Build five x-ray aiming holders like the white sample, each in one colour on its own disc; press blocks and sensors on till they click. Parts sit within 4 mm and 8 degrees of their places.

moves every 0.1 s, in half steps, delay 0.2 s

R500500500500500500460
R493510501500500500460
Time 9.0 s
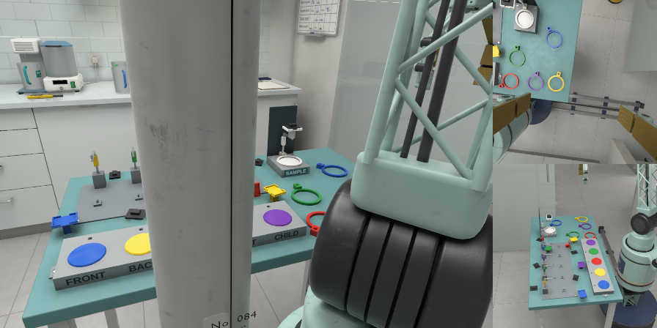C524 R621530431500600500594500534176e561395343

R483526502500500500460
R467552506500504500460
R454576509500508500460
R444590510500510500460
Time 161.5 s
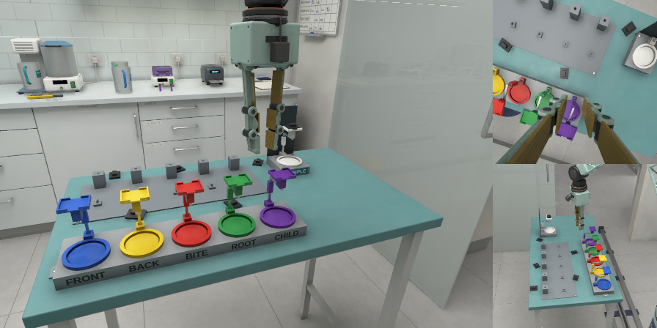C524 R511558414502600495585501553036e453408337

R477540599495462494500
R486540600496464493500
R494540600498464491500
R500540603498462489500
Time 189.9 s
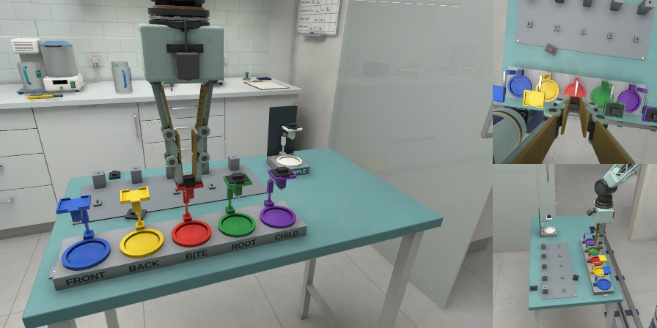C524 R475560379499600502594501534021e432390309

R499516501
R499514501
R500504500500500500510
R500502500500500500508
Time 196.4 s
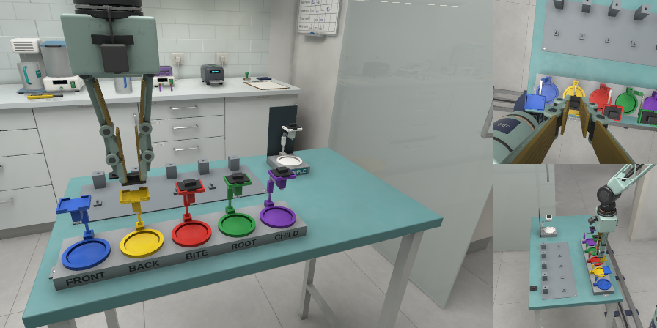C524 R452558373499600502594500534021e419386299

R503510489
R503508494
R501506499
R500508500
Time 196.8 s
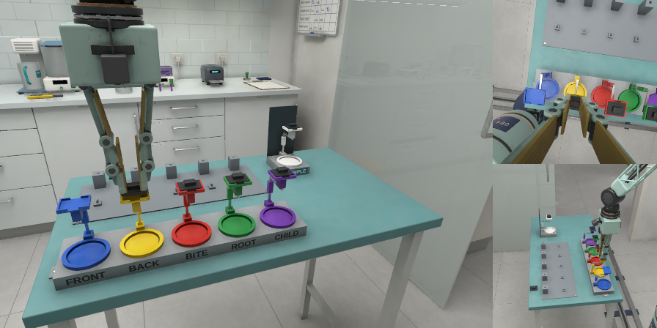C524 R453560369498600503594500535021e420386299

R499508501
R500508500
R500506500
hold
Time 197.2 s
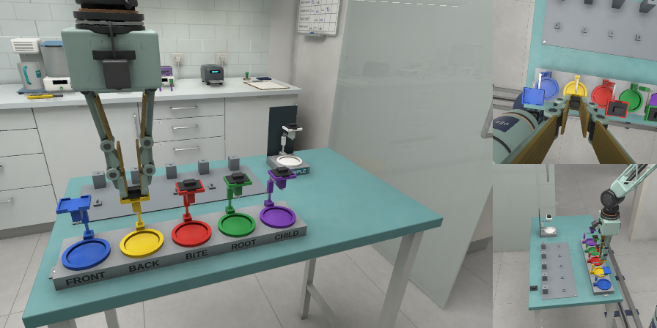C524 R453562369499600502594501535021e421386300

hold
R500514500
R500520500
R499526501
R499532501
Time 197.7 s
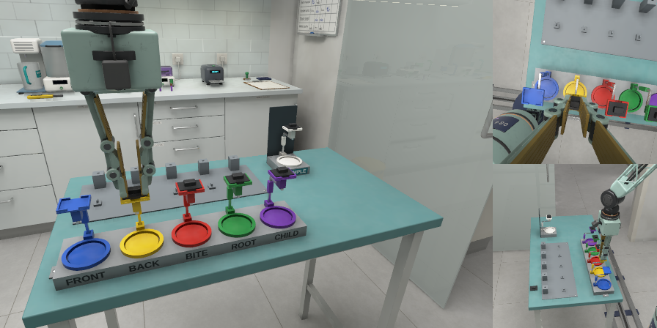C524 R453562369499600502594500535021e421386300

hold
R499530501
R499518501
R499504501
R499494501497502500500
R500486503
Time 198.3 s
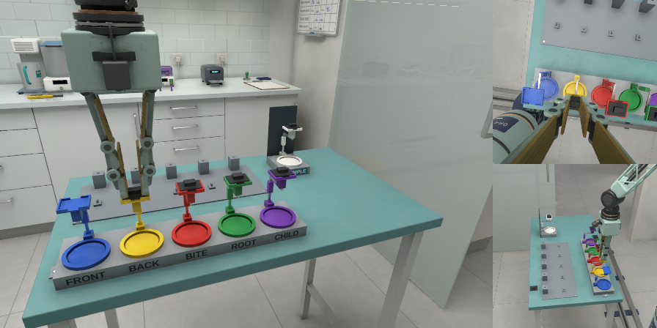C524 R453562369499600502594500535021e421386300

R500486503
hold
hold
hold
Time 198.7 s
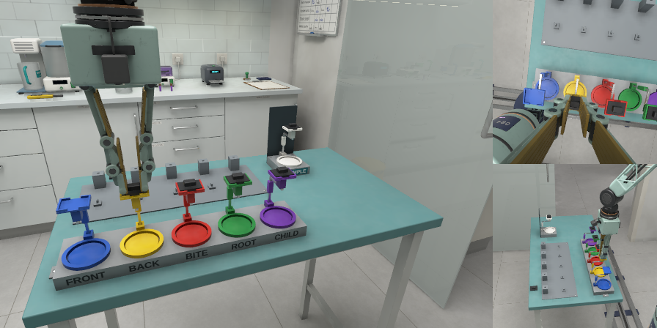C524 R453560370499600501594501534021e420386300

R500506500
R500514500
R500512500
R500504500500500500510
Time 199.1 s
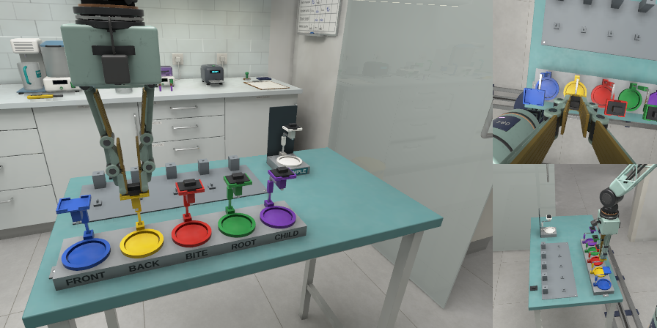C524 R453561370499600501594501534021e420386300

R500502500500500500508
hold
hold
hold
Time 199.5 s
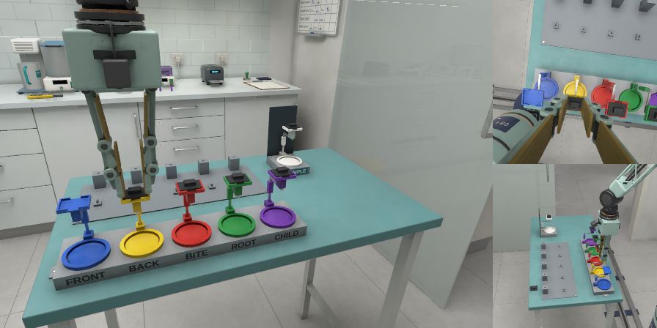C524 R453562370499600501594501534030e421386301

hold
R500498500
R499484501
R495470507500502500507
R483472529500508500500
R471486557499516501500
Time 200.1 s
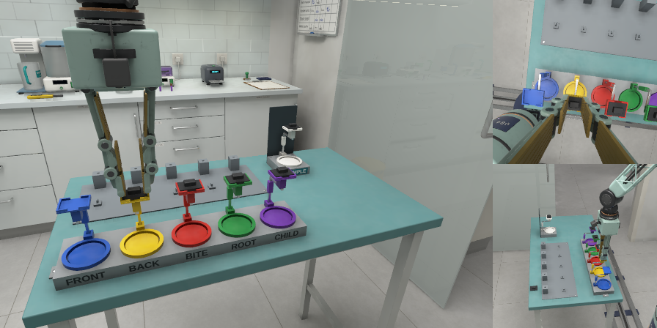C524 R453561370499600501594501534029e420386300

R457510580497530500500
R451526588500546500500
R448534594501554501500
R448534594501556501500
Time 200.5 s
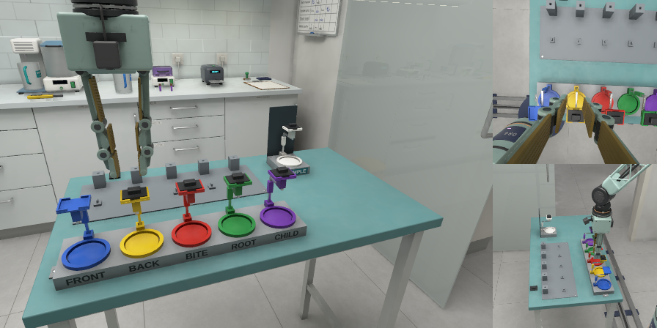C524 R447557380500600500598500521036e418387305

R448536594503558503500
R448538594503558503500
R448536594504556502500
R446536595504556502500
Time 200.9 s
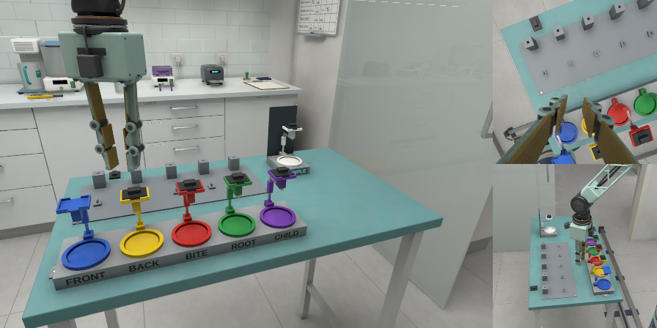C524 R436565400501600499598499480036e417393324

R448536594504558502500
R449536595506558503500
R448536594506558503500
R448536591504556502500
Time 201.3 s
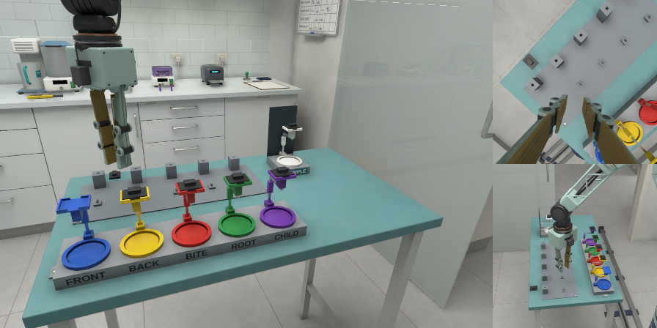C524 R425572420501600498581498441036e413402342

R448538594504554502500
R451536591504548502500
R458530576504534502500
R465526562506518503500
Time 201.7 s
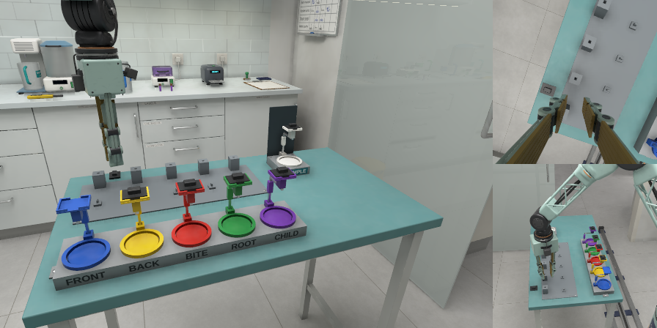C524 R414580440501600498550498413036e408412358

R477516543506508503500
R486510526
R492504512
hold
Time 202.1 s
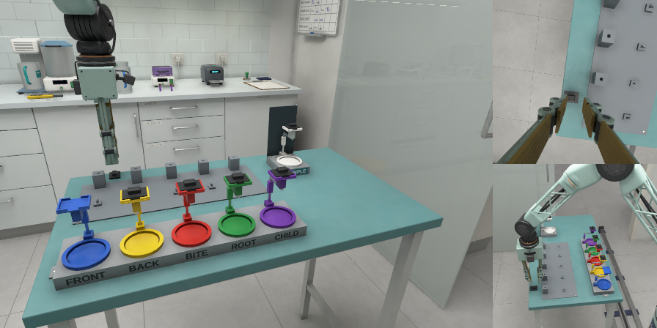C524 R406585453500600498534498406036e404420369

hold
hold
R500518500
R500536500500498500500
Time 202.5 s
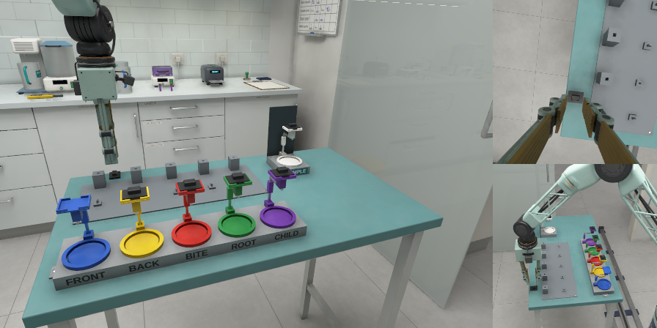C524 R405585455499600499534500406036e404420369

R500546500
R500542500
R500530500
R500520500501500499477
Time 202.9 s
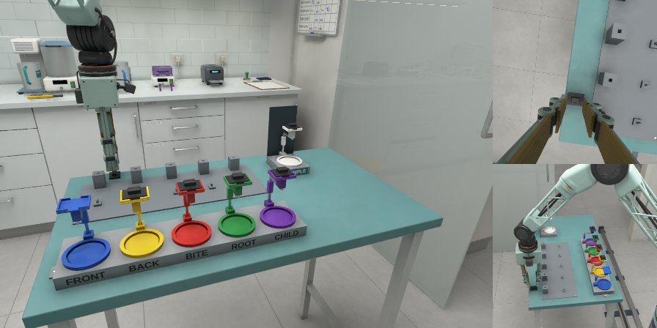C524 R405592455499600499535499406036e404423372

R501508499
hold
R500502500
hold
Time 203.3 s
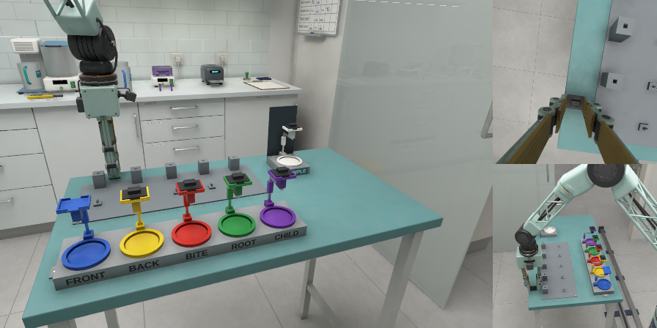C524 R406596455500600500535500406032e404425375

hold
hold
hold
R500482497
R502458493500496500500
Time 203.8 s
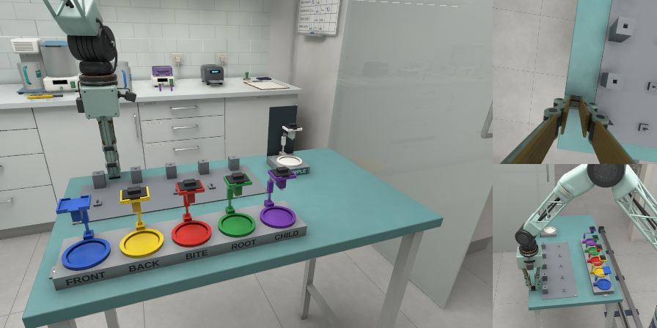C524 R406596455500600500535500406021e404425375

R505430476500486500500
R510418458500474500500
R519418434499460501500
R522432417497450500500
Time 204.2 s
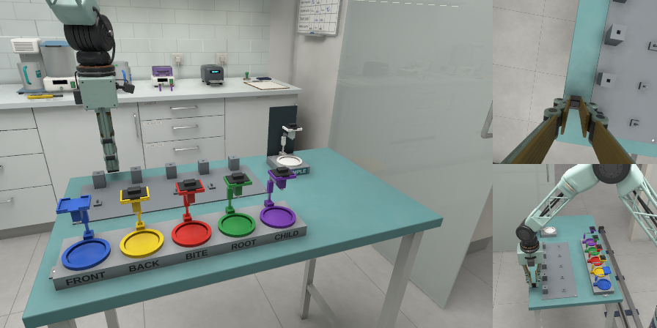C524 R406588453500600501539501408021e404420369

R525450406496446498500
R526458401496446498500
R526466398496446498500
R527470396496446498500
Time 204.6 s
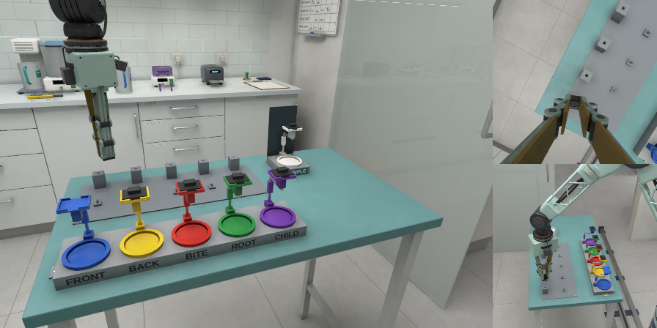C524 R410573436500600502568502427021e406406350

R529472395496446498500
R529472395496446498500
R526472395496446498500
R527472396496444498500
